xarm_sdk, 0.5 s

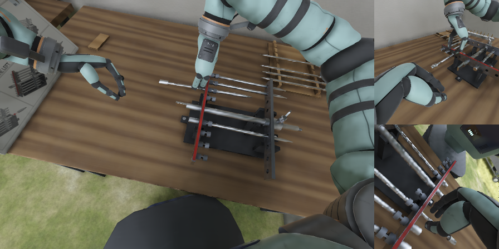R 484 -149 106, 27 -3 -96, -83 50 -25, 16, tips 12 25 104, 18 54 105, 3 54 105. L 464 62 122, -57 -39 -72, -67 74 13, 3, tips 13 -32 105, 17 -47 106, 3 -47 105. Base. Camera 214 -19 413, 42 -18 -89, -24 -97 7
right.set_servo_cartesian([484.3, -148.9, 105.9, -165.5, 6.7, -119.6])
right.set_gripper_position(173)
right.move_thumb(12.2, 24.7, 104.0)
right.move_index(17.6, 53.6, 105.3)
right.move_middle(2.9, 53.8, 105.3)
left.set_servo_cartesian([464.2, 61.8, 122.4, 170.1, -43.1, -131.1])
left.set_gripper_position(31)
left.move_thumb(12.8, -31.7, 104.7)
left.move_index(17.4, -47.0, 105.7)
left.move_middle(3.4, -47.5, 105.1)
base.move(0.0, 0.0, 0.0)

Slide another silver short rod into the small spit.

right.set_servo_cartesian([535.9, -224.9, 138.2, -167.5, 5.8, -139.6])
right.set_gripper_position(176)
right.move_thumb(12.2, 24.5, 104.0)
right.move_index(17.6, 53.7, 105.3)
right.move_middle(3.0, 53.9, 105.3)
left.set_servo_cartesian([539.4, -3.5, 107.4, 173.4, -40.0, -131.7])
left.set_gripper_position(32)
left.move_thumb(13.6, -31.7, 104.6)
left.move_middle(3.3, -46.8, 105.5)
